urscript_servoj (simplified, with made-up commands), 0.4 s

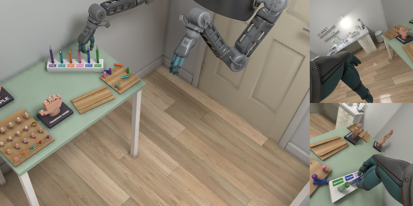R joints -16 33 26 99 38 -65 -3, 411 -562 890, -10 2 -99, 96 -25 -10, 15, tips 15 32 125, 24 62 125, 7 62 126, -10 40 66. L joints 25 -9 -37 120 -16 -115 29, 459 -2 1138, 0 0 -100, -100 0 0, 96, tips 15 12 123, 21 -106 124, 4 -106 125, -13 -107 122. Torso joints 468. Base. Camera 1612 474 2301, -58 -29 -76, -52 85 7
right: servoj([-0.2767, 0.5782, 0.4620, 1.7250, 0.6575, -1.1428, -0.0463])
right: rq_move(214)
right: set_thumb([0.015, 0.032, 0.125])
right: set_index([0.024, 0.062, 0.125])
right: set_middle([0.007, 0.062, 0.126])
right: set_ring([-0.010, 0.040, 0.066])
left: servoj([0.4407, -0.1595, -0.6413, 2.0880, -0.2737, -2.0012, 0.4994])
left: rq_move(0)
left: set_thumb([0.015, 0.012, 0.123])
left: set_index([0.021, -0.106, 0.124])
left: set_middle([0.004, -0.106, 0.125])
left: set_ring([-0.013, -0.107, 0.122])
set_torso([0.468])
set_base([0.000, 0.000, 0.0000])

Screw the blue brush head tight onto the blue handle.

right: servoj([-0.2418, 0.7576, 0.4073, 1.5220, 1.1737, -1.1876, -0.8165])
right: set_ring([-0.010, 0.040, 0.065])
left: servoj([0.4392, -0.1584, -0.6424, 2.0896, -0.2744, -2.0019, 0.4995])
set_base([0.000, 0.000, -0.0001])
